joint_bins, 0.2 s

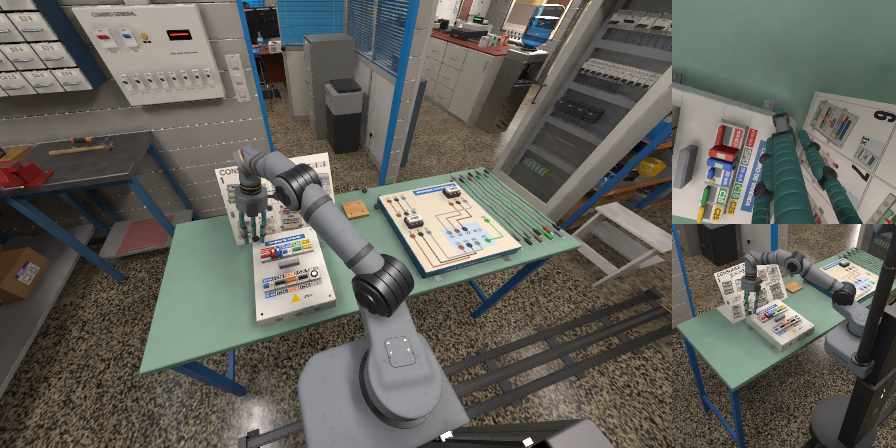R joints 9 -37 58 48 -12 89 -151, 620 268 82, -11 21 -97, 53 84 12, 46. Torso joints 763. Base. Camera 15 144 737, 65 -21 -73, -30 -95 0

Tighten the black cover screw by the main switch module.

120 122 124 134 100 124 152 92 128 128 128 128
